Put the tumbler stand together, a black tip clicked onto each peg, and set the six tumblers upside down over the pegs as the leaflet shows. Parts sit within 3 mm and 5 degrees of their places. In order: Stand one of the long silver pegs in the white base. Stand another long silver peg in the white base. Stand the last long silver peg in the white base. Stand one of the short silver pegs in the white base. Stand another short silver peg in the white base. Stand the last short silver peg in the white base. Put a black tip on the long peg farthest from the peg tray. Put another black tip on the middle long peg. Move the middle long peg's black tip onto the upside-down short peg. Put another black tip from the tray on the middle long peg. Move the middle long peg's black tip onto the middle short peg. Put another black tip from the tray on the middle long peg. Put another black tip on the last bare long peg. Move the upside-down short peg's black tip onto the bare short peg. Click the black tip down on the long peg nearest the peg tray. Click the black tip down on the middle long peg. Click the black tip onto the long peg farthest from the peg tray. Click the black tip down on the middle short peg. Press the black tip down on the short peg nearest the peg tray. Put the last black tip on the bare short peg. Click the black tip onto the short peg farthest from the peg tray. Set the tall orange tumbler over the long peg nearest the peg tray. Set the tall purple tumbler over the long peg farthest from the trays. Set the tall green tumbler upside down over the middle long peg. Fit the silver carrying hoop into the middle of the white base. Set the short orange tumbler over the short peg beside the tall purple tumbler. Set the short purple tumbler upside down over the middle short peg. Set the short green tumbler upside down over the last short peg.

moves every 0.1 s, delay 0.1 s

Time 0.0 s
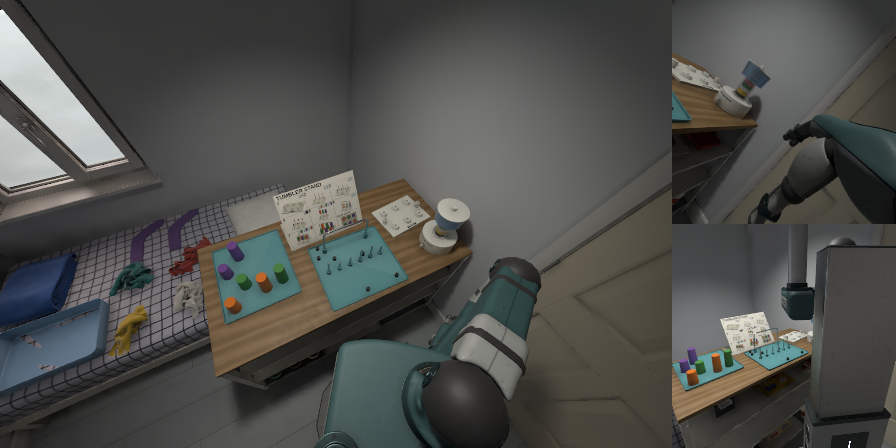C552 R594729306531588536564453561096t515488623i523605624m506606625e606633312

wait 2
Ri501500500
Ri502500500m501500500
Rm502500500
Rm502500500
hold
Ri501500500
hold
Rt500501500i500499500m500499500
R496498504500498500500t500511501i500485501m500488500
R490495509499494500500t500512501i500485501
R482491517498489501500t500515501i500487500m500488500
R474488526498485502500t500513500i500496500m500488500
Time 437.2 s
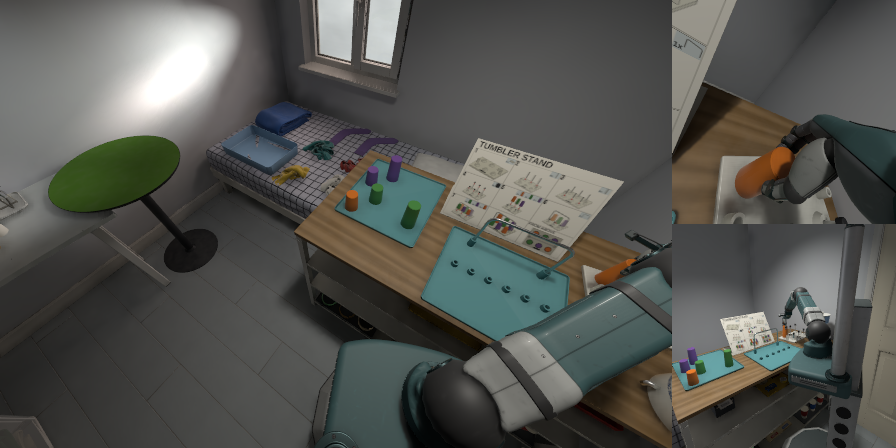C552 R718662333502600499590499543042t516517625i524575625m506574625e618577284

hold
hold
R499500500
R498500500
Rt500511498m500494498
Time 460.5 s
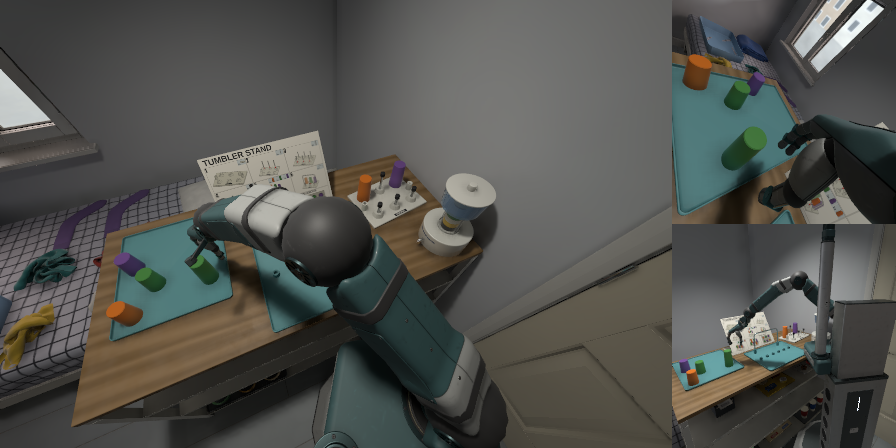C552 R407653342500600500417500555061t515509625i524584626m506585625e498555287

R473503485500496500500
R483502492500497500500
R490501495
R495500498
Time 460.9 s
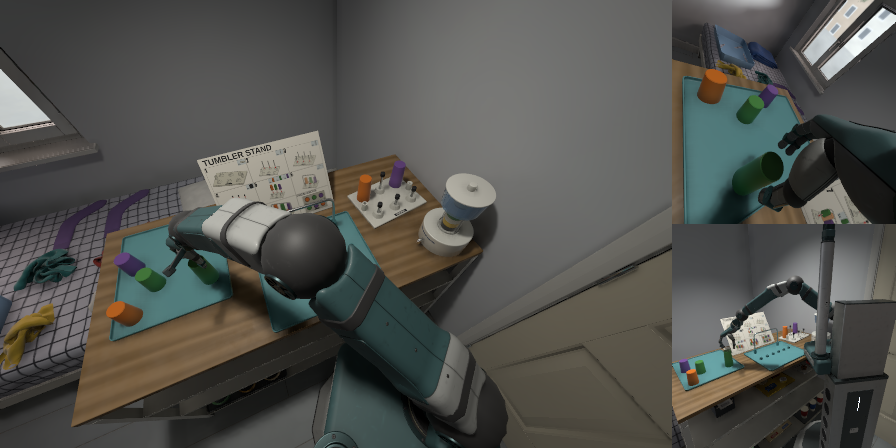C552 R396655337501600500414501550061t515509625i524584626m506585625e491561286

hold
R500500499
hold
hold
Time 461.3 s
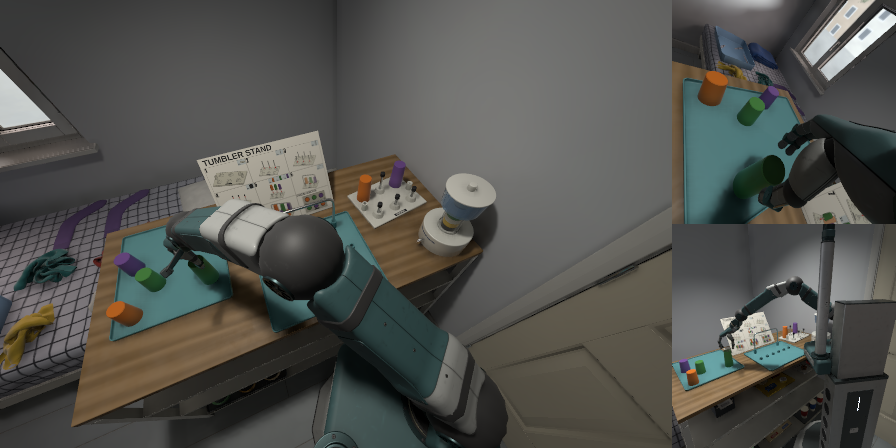C552 R395655337500600500413501550061t515509625i524584626m506585625e490562286

hold
hold
R501500500
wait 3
R499504505
R497509509500501500500
R498516507
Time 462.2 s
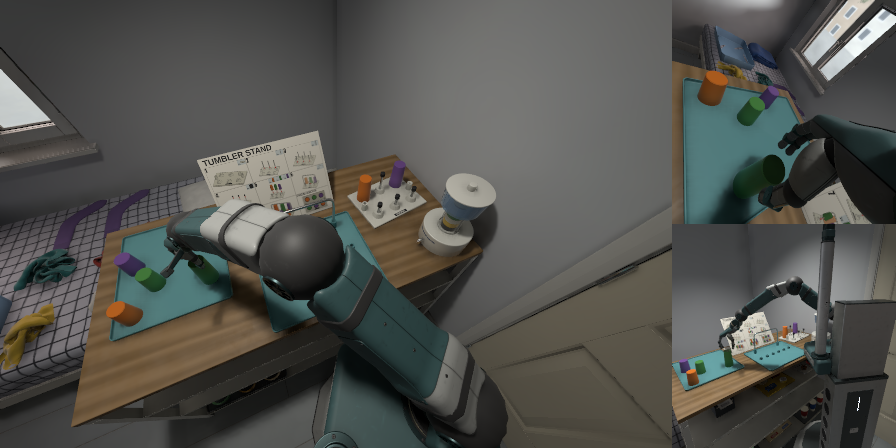C552 R395655337500600500414500550061t515509625i524584626m506585625e490562286

R499519503
R500518500
R500513500
R501508500
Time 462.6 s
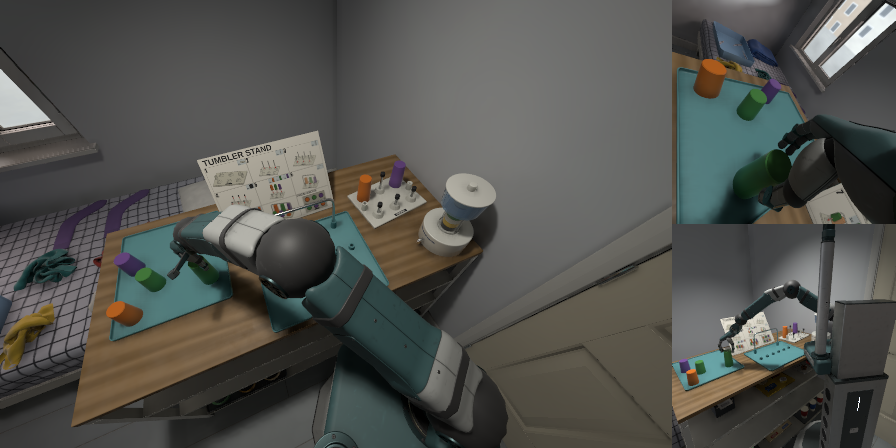C552 R395662339501600500414501551061t515509625i524584626m506585625e487567288

R501504500
hold
hold
hold
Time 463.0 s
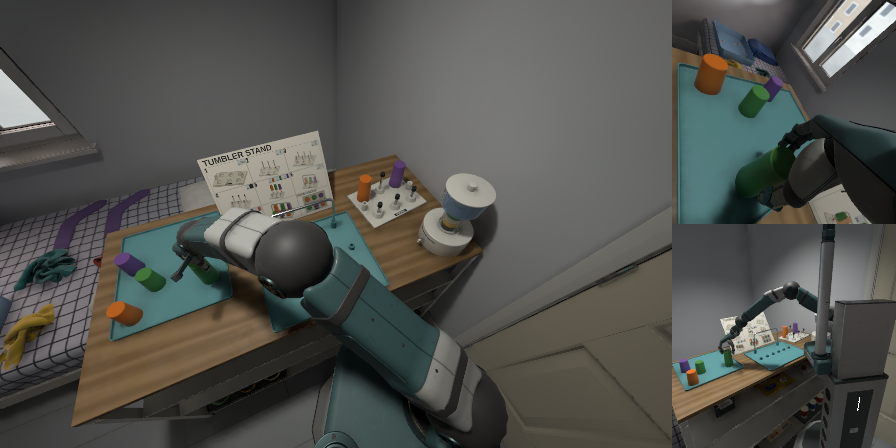C552 R395665339501600500414501551061t515509625i524584626m506585625e487568289

Rt500505500i500496500m500495500
hold
Ri500495500m500495500
Rt500504500i500495500m500495500
Rt500504500i500495500m500495500
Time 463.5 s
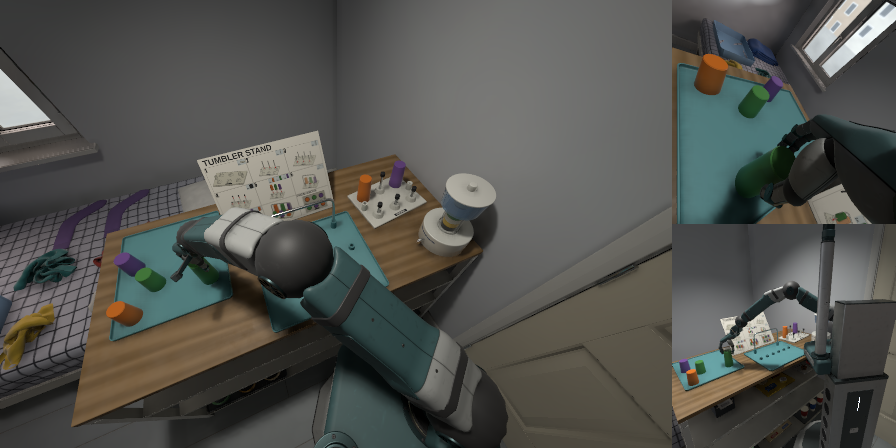C552 R395665339500600500414501551050t515514625i524579626m506579626e487568289

Rt500504500i500495500m500495500
Rt500504500i500494500m500495500
Rt500499500i500499500m500495500
Rt500504499i499498499m500499499
Rt500508499i499497499m500498499
Rt501513498i499495499m500497498
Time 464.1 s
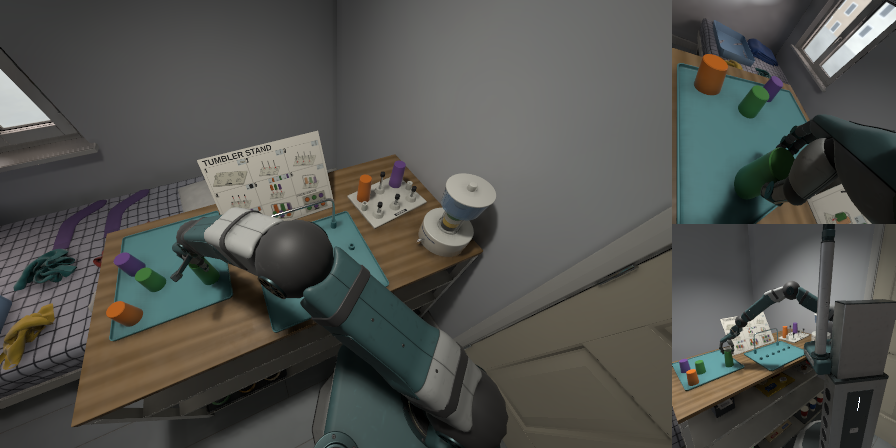C552 R395665339500600500414500551044t515515625i524575626m506573626e487568289

Rt501511499
R502496503500501500500t501511499i500494500m500495499
R506490507i500493499
R515485515500503501500
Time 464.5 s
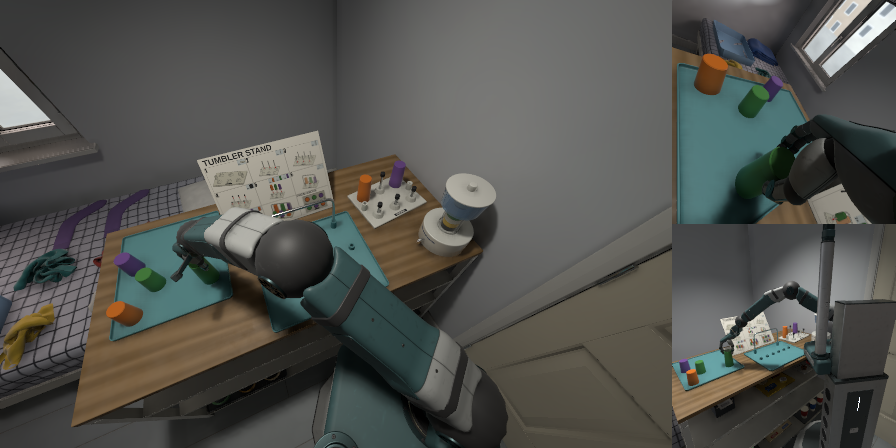C552 R395664340501600500414501552042t515518624i524575626m506574625e488567289

R525482525500506500500
R532481533500508500500
R536482536500508500500
R537482537500508500500
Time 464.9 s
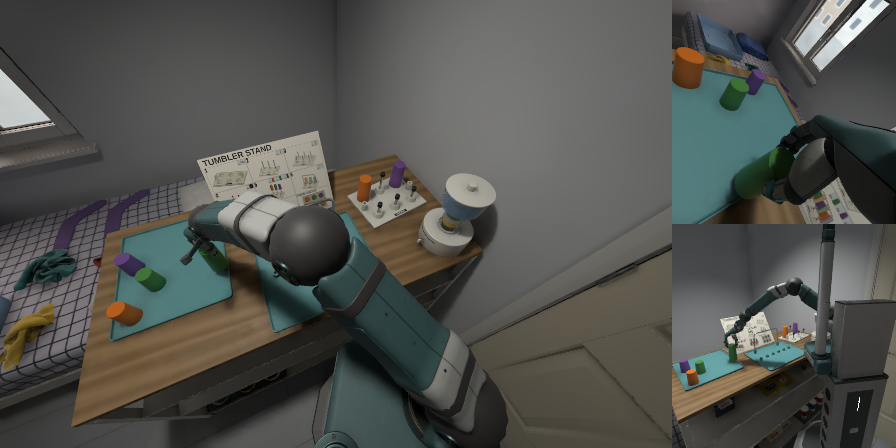C552 R404657349500600500418500558042t515517625i524574625m506574625e493562291

R537481537500508500500
R538482537500509500500
R538482537500509500500
R538482537500508499500
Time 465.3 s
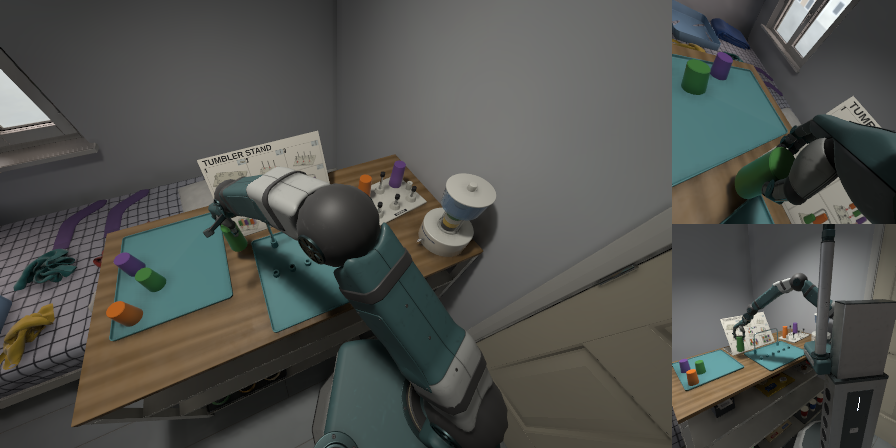C552 R420650364500600500426500568042t515517625i524574625m506574625e502557295

R539482535500508499500
R541481534500509500500
R543481531500509500500
R545483528500508500500
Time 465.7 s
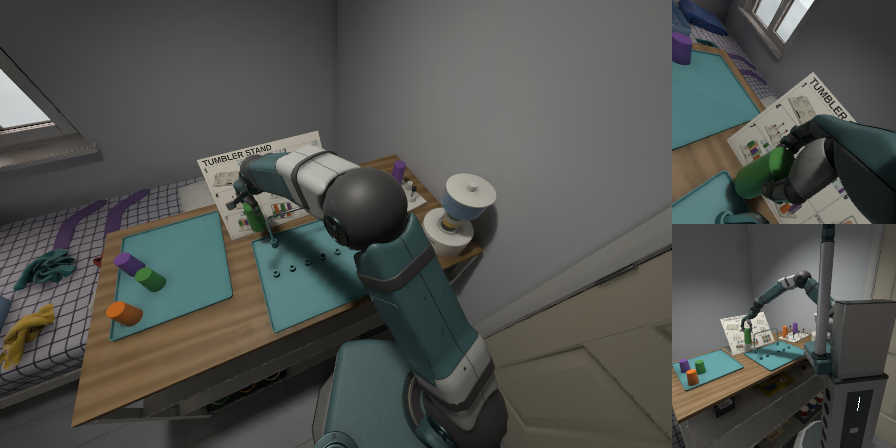C552 R436642379500600500436500577042t515517625i524574625m506574625e510553298

R547485525500508500500
R549487524500509500500
R549488524500509500500
R549489524500509499500
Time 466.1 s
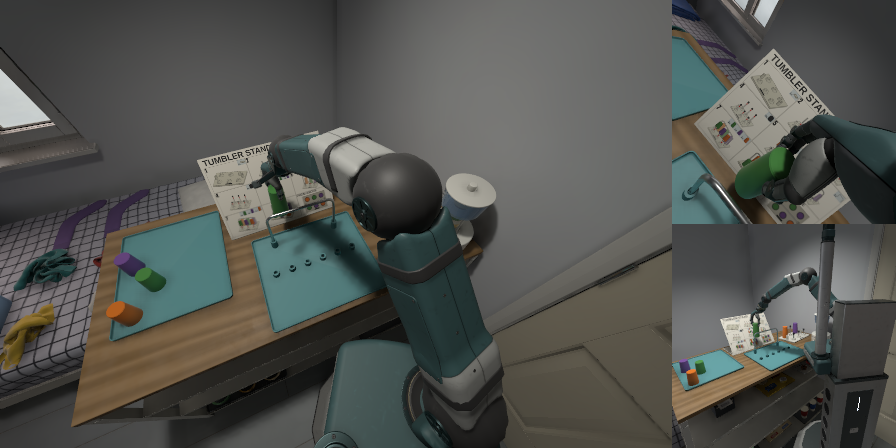C552 R455636390500600500446500584042t515517625i524574625m506574625e518549299

R549490525500509499500
R549491526500509500500
R549491526500509500500
R549492526500509500500
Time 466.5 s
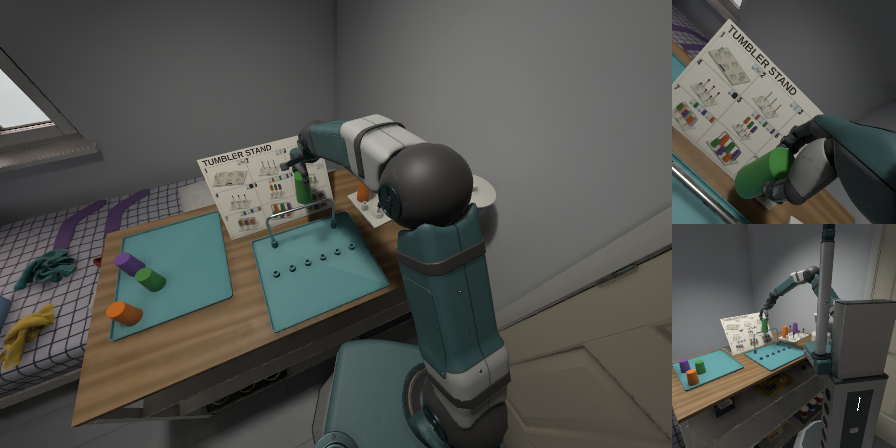C552 R475631400500600500458500591042t515517625i524574625m506574625e526548300

R550492526500509500500
R550493525500509500500
R550493525500509500500
R549494526500508500500
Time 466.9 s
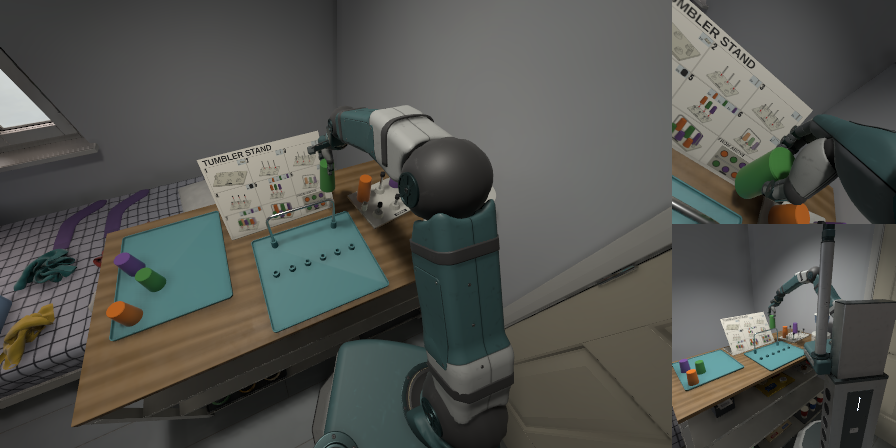C552 R495628411500600500471500596042t515517625i524574625m506574625e532548304

R549495526501508500500
R550496526501508500500
R550497525500508500500
R550500525500508500500
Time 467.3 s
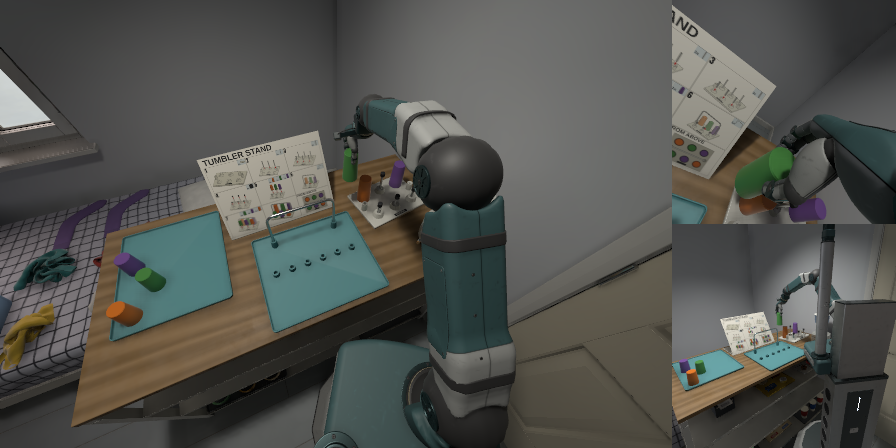C552 R515626421500600500483500599042t515517625i524574625m506574625e538552309

R549505524500508500500
R547510523501508500500
R544515522501507500500
R536516517500505500500
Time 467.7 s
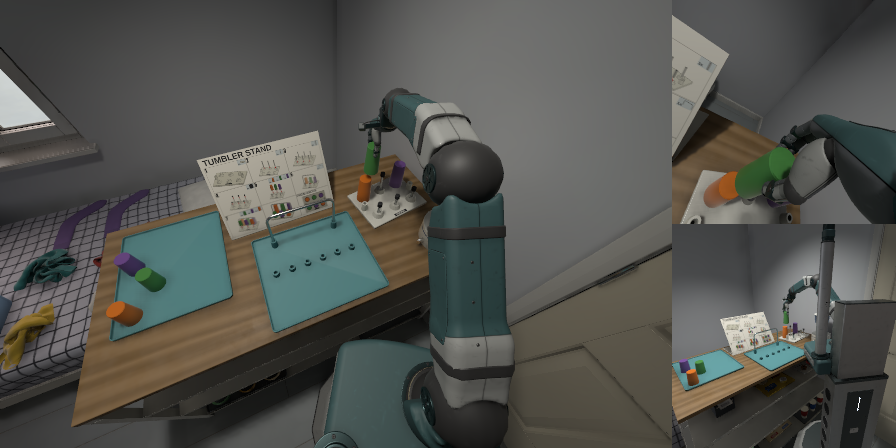C552 R538629433500600500497500600042t515517625i524574625m506574625e546561318

R525513512500503500500
R515508507501502500500
R508504503
R504502501
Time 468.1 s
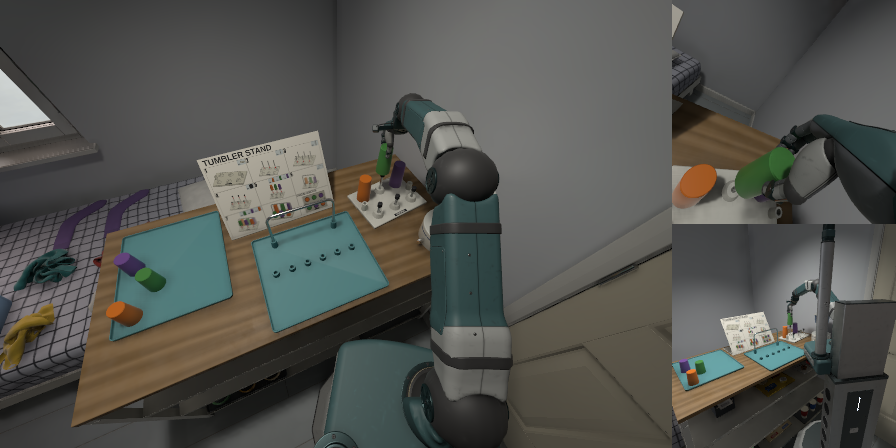C552 R547634437500600500501500600042t515517625i524574625m506574625e549565322

hold
R501499500500500500500
hold
hold
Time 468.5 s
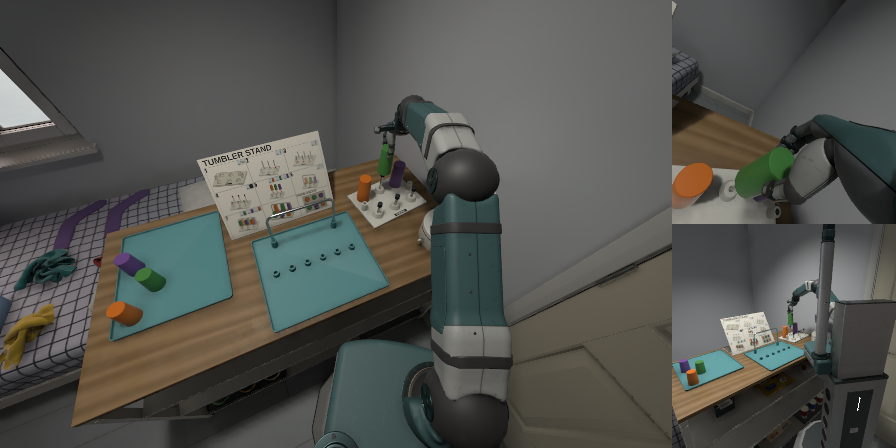C552 R548634438500600500502500600042t515517625i524574625m506574625e549565322

R499508501t502512498i499495499
R498516501499501501500
R499526501
R500532500
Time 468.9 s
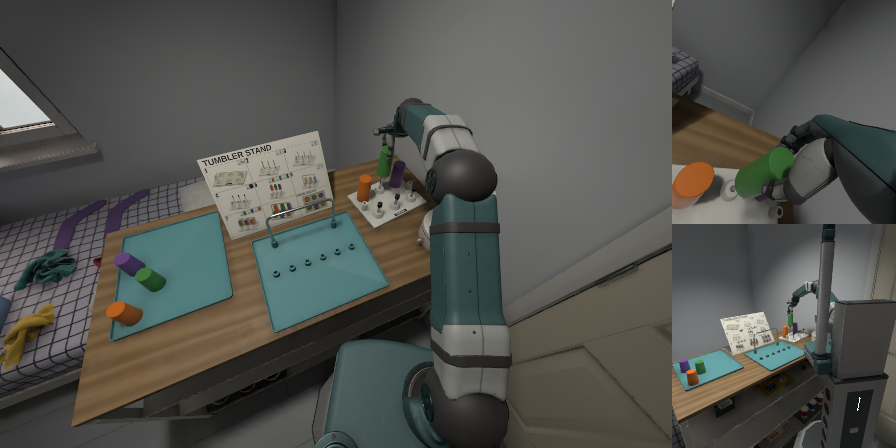C552 R547637438499600499502501600042t516517624i524574625m506574625e549567323

R500536500
R500536500
R500530500
R500523500
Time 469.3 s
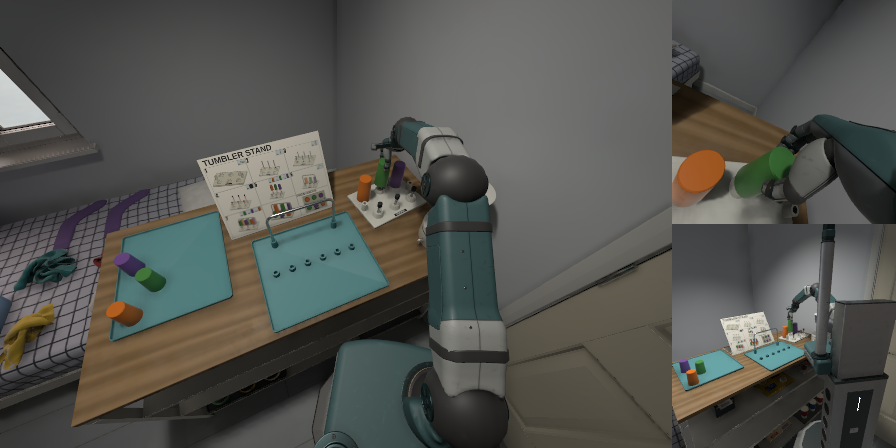C552 R547654438499600499503501600042t516518624i524575625m506574625e549573326

R500516500
R500514499
R500509500
R501505500t500511498
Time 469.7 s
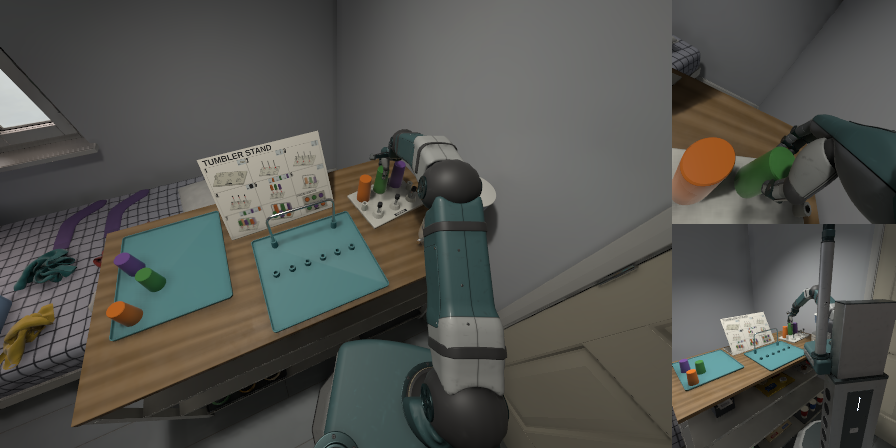C552 R547660438499600499503501600042t516518624i524575625m506574625e549575328

hold
hold
hold
R500500500t500505499i500497499m500497499
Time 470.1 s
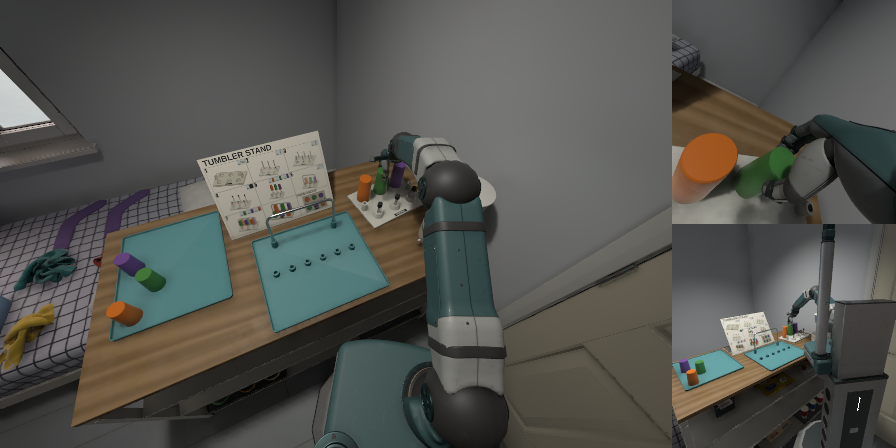C552 R547662438499600499503501600042t516518624i524575625m506574625e549575328

Rt501500500i500500501m500499500
Rt500498500i500502500m500502500
Rt500496500i500504500m500505500
Rt500492500i500509500m500511500
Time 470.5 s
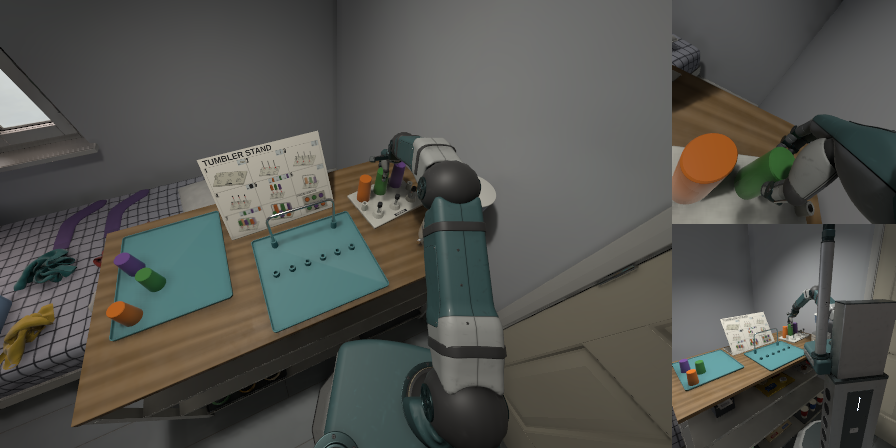C552 R547662438499600499503501600045t516515624i524576626m507575626e549575328

Rt499493500i500508500
Rt499496500m500506500
Rm500501500
R500496500
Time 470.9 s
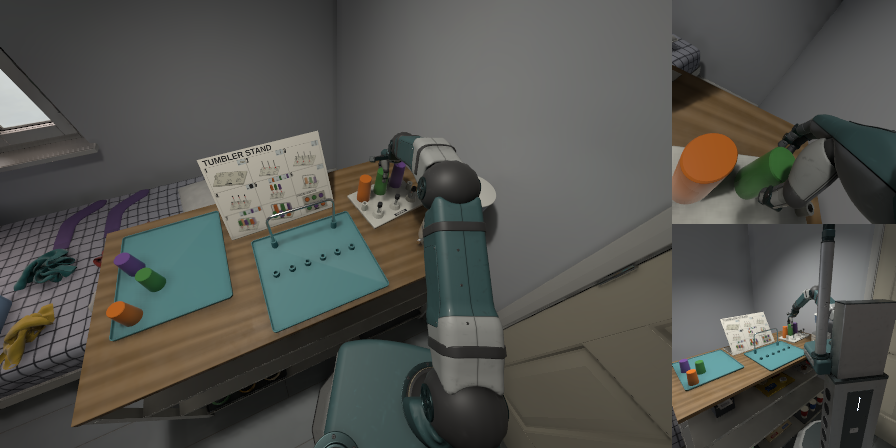C552 R547662438499600499503501600061t515509624i524584626m507585626e549575328

R500489500
R500485500
R500486500
R500490500
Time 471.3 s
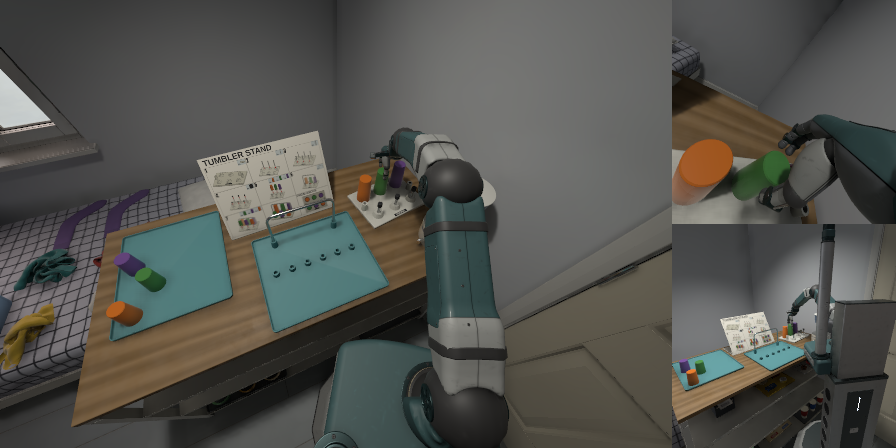C552 R547657438499600499503501600061t515509624i524584626m507584626e549574327

R500494500
R500497500
hold
hold
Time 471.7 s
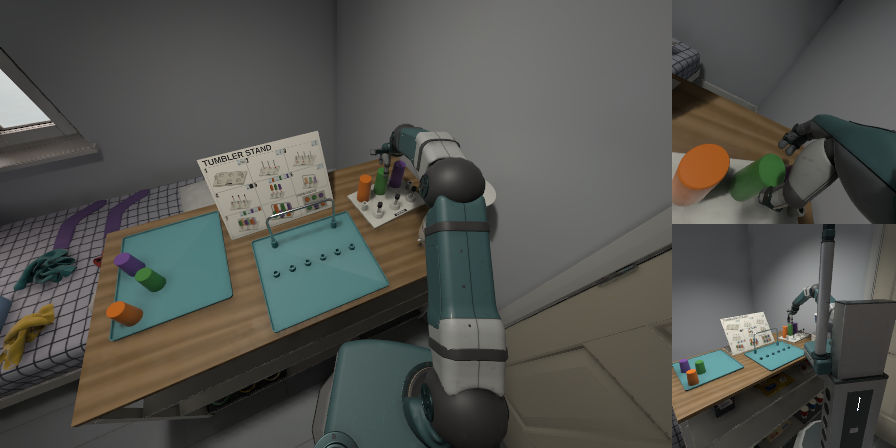C552 R547655438499600499503501600061t515509624i524584626m507584626e549573327

hold
Rt500498500i499503500m499495498
Rt500492501i496510501m498481489
Rt500484500i494515500m499463468
Rt500482499i494514499m500466460
Rt500487498i494511497m501480462
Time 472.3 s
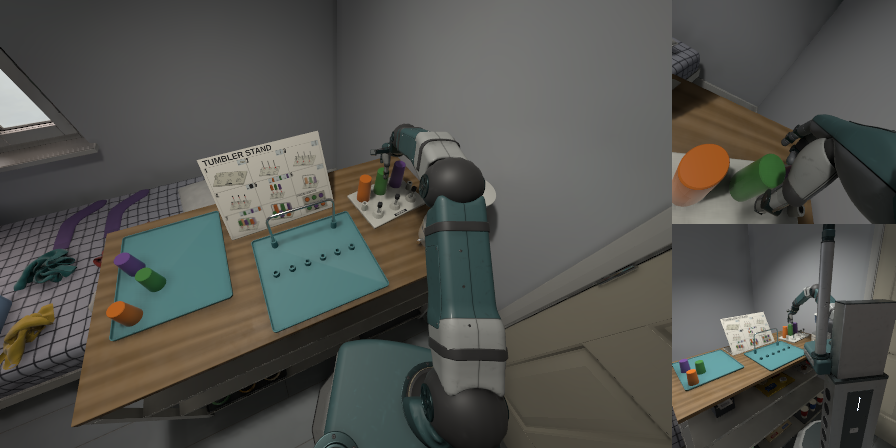C552 R547655438499600499503501600065t515494625i519600626m505549597e549573327

Ri497506498
Rm501499491
Rm501500497
hold
Rm500500499
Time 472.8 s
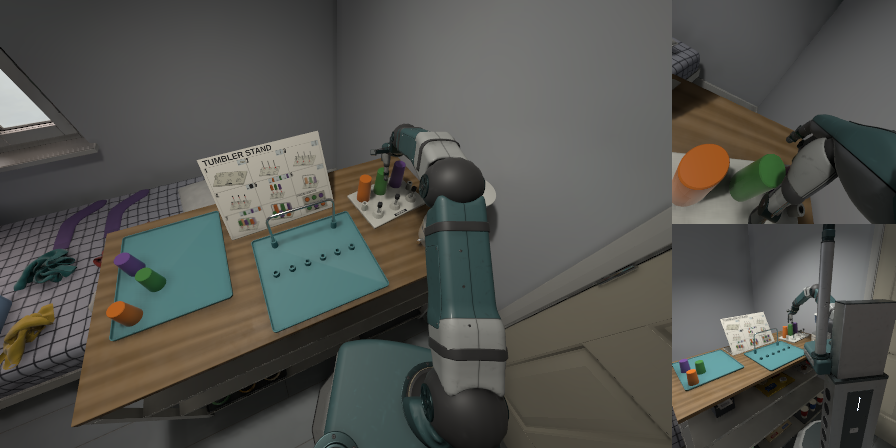C552 R547655438499600499503501600072t515488623i516606624m507543575e549573327

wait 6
R492498494499499500500t500508502i499486502
R483495487499498500500t500512501i499482498
R473491480498496500500t501511501i500485496
R465491474496496501500t500510498i500488486
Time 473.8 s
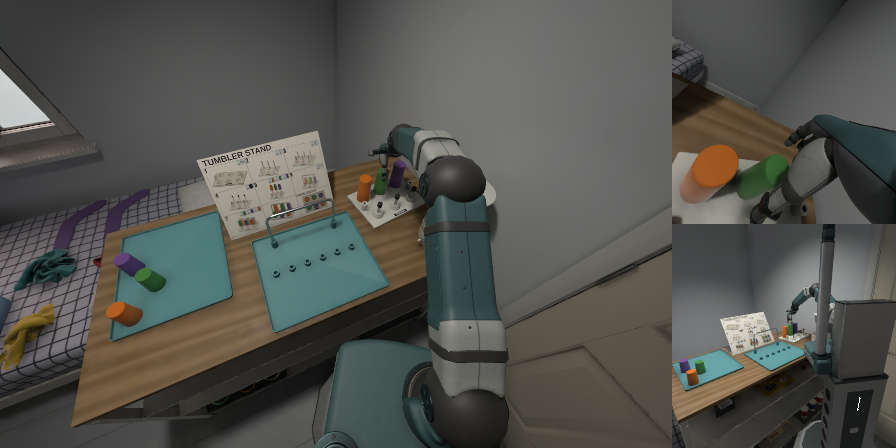C552 R544654436499600498501502600059t515494625i515593625m506543574e548570325

R460491471495495501500t500510493i501489485
R459491470494495501500t500512486i501489488
R459491470494495501500t501511484i502490495
R458492470494495501500t501511488i501492499
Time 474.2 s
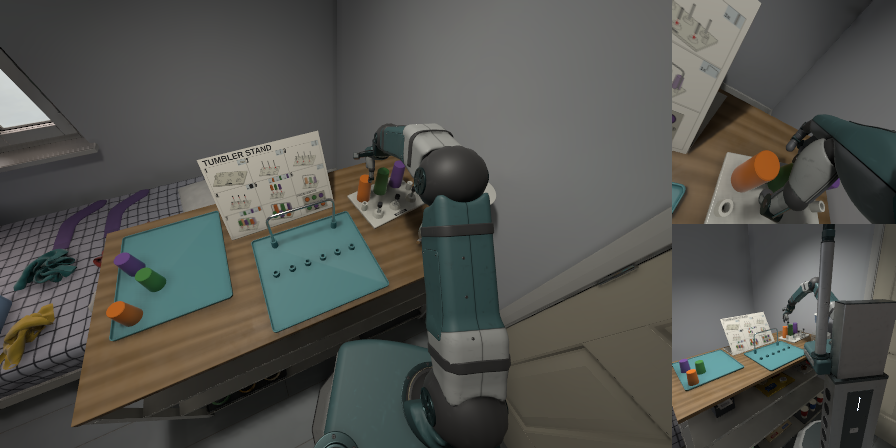C552 R526650422498600491493509599033t516511615i516576608m506543574e540559317

R458493470493495500500t501512494
R457494470493494500500t500504500i500499500
R457495470493494500500t500501499i501496499m500500499
R457496470493494500500t500501500i500499500m500501500
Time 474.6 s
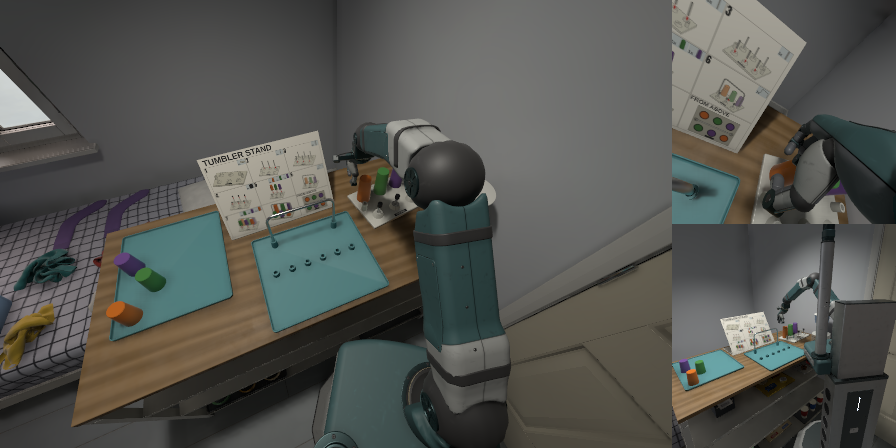C552 R511647411499599484486516598020t517522607i517569608m506543574e536555312

R457496470493494500500t500503499
R456497470494494499500t501504499m500500501
R457498470494493499500t500501499i500499499m500499500
R457499470495493499500t500502500i500501500
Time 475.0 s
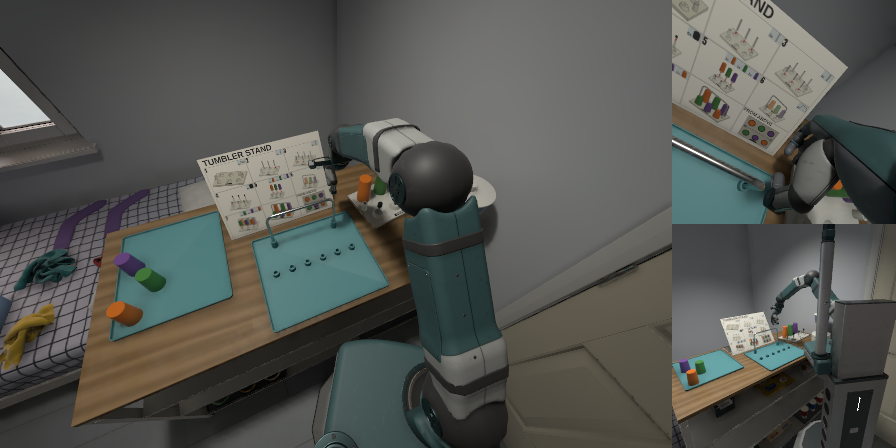C552 R491646396502596474476526594017t517524606i517568608m506544574e527552307

R459499471496493499500
R463500474496494499500i500501500
R473500480497496499500m500501500
R482500487499497500500
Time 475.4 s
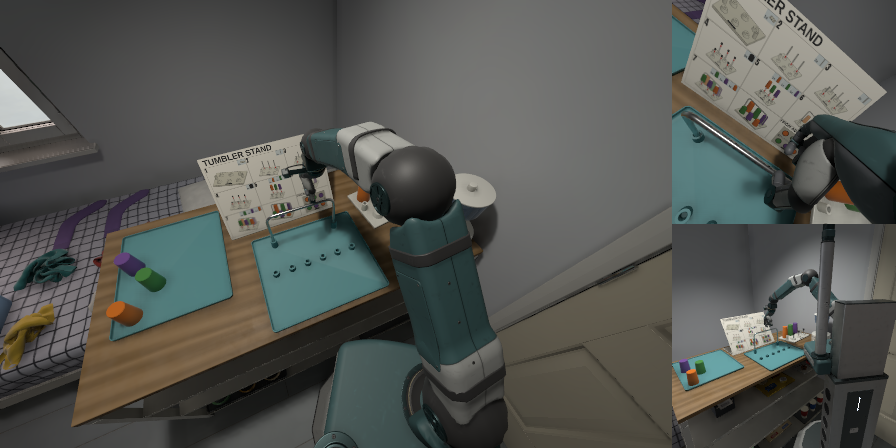C552 R477645386506595469469532590016t517525606i517569608m506543574e523552304

R490500493500498500500
R494500496
R497500498
hold
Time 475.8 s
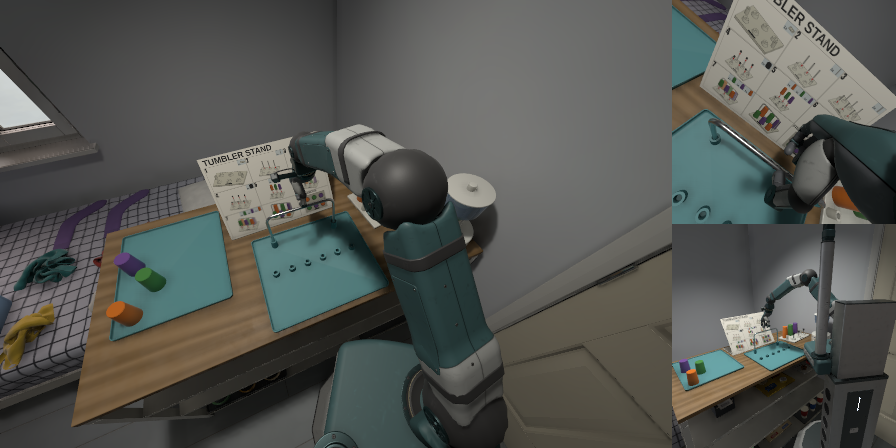C552 R472645382507594468466533588016t517525606i517569607m506544574e520552303

hold
hold
R500507500
R500514499499500500500
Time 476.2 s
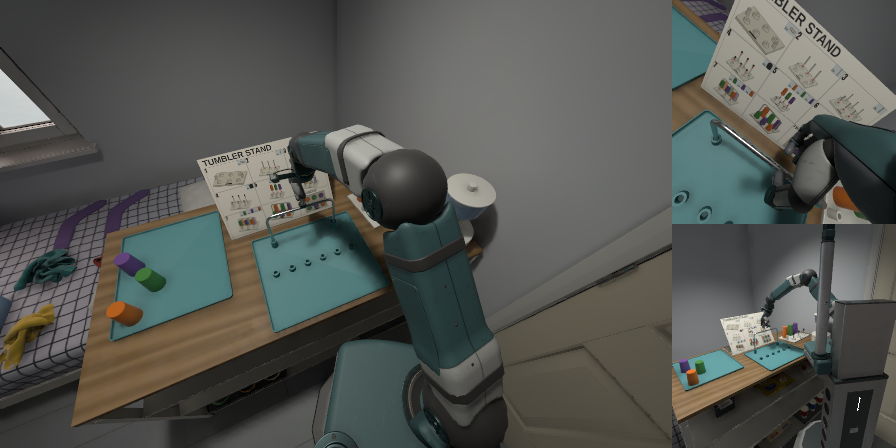C552 R471646382507594468466533588016t517525606i517569607m506544574e520552303

R500515498
R501512497
R502508497
R501505498
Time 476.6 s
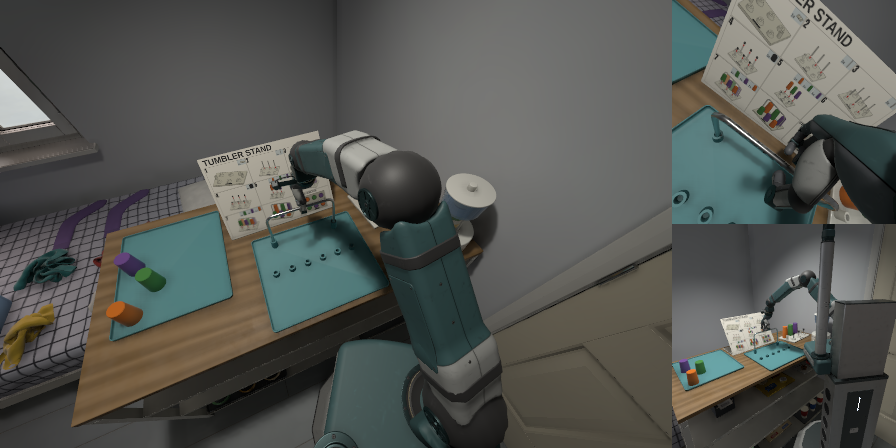C552 R471651381507594467466533588016t517525606i517569607m506544574e519553304

hold
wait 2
Rt501505500i501496501
hold
Ri500495500
